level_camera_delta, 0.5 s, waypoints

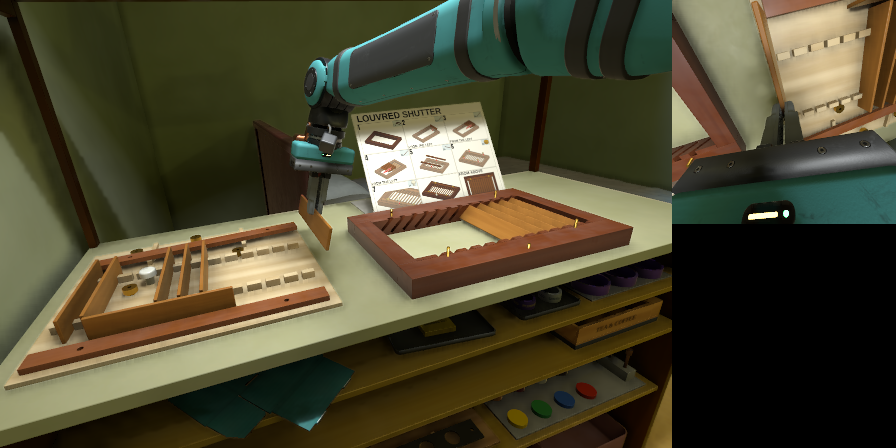R -56 222 652, -22 97 -8, -92 -24 -31, 5. Base. Camera 346, -2 37 93, 100 7 0

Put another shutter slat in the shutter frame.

R710507553491501529495 B500500500
